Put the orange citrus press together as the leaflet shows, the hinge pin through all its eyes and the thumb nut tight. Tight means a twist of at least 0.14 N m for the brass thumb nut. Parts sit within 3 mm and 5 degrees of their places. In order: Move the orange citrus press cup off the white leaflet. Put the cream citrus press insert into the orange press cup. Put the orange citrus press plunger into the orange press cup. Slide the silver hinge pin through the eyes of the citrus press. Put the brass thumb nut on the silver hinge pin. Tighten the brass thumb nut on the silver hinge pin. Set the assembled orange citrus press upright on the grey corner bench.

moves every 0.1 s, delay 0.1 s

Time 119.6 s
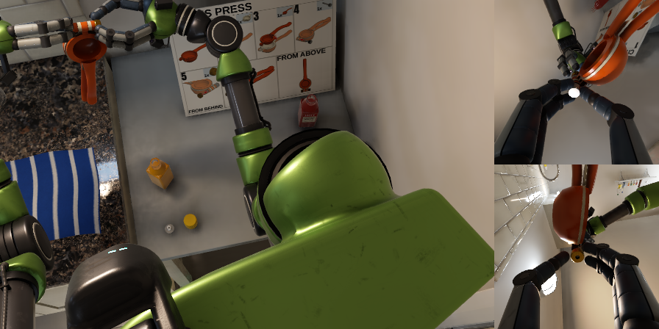C571 R431717396410473467534502406021t500481645i512518646m488519647e512752317 L416712391592523532461567563004t500511645i512488645m488492646e404723289

R500499498
L500498497
hold
hold
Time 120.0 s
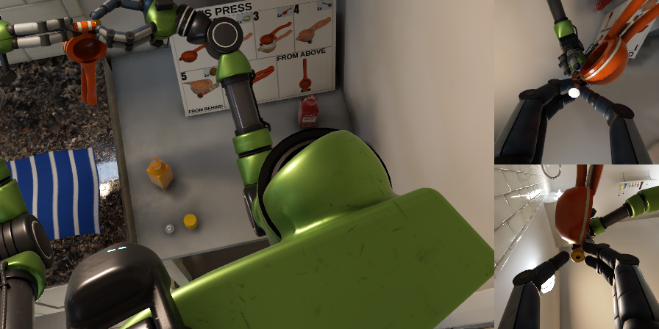C571 R431717396410472467534504406021t500481645i512518646m488519647e512753317 L416712391592523532461569561004t500511645i512488645m488492646e404722289

hold
Rt500504500i500495500m500494499
hold
R499498497t500504500 L500498498501500500500
R499498497497499499500t500504500i500495500m500495500 L500498498504501501500
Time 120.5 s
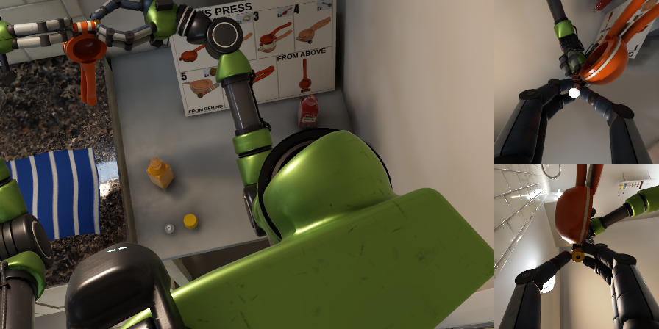C571 R431717396410472467534503406014t500484645i512514646m488515646e512753317 L416712391592523532461569561004t500511645i512488645m488492646e404722289

R499499497482494493500t500499500i500495500m500498500 L500498498517505506500
R500499497466489487500i500495500m500501500 L500498498531510511500
R500499497451485482500t500505498i500498498m500496498 L501497498544513516500
R500499498442483478500t500512496i500497498m500493497 L501497498552516519500t500487494i500513494m500510495
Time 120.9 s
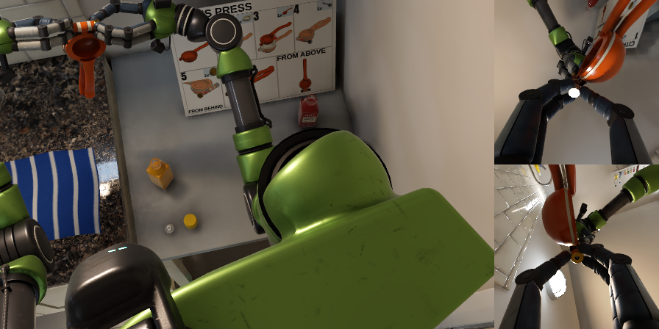C571 R431717395410472466541477412012t500483645i512510647m488514647e512752318 L416711391592524531461549578004t500511645i512488645m488492646e404724288

R499500499449485480500t500514495i500497498m500489496 L500498498546513517500
R500499500468491487500t500510496m500491497 L499498499529507510500t500488495i500512495m500509496
Rt500508497i500495498
R500499498
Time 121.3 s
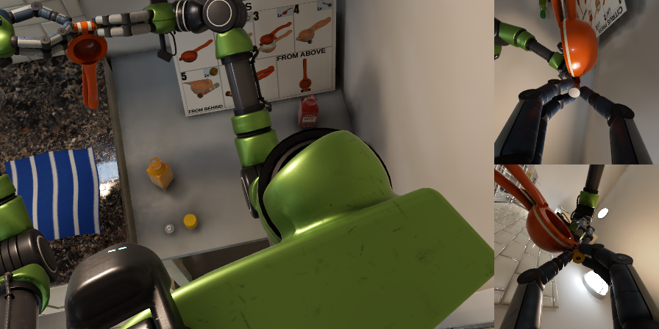C571 R431717396410472467542429444009t500487644i512511646m488514646e511750325 L416711391592526530469500595005t500512645i512488645m488492646e404728284

L500498497501500500500t500485494i500514494m500511495
Lt500483492i500516493m500512494
Rt500510496i500494498m500490496 Lt500481491i500517492m500514493
hold
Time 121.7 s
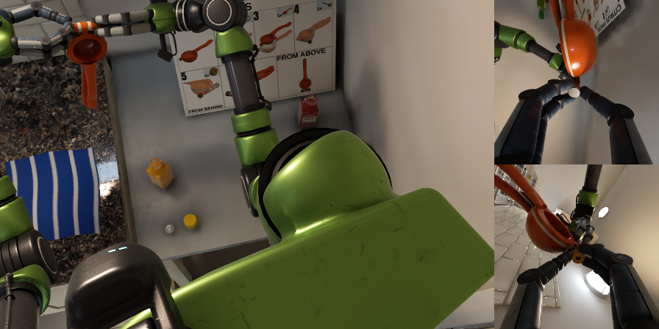C571 R431717395410472467542428445009t500486645i512511646m488513646e511749325 L416711391592526530469499595004t500512645i512488645m488492646e404728284

Rt500505498i500497499m500495498
Rt500499500i500501500m500501500
Rt500498500i500502500m500502500
Rt500497500i500503500m500503500
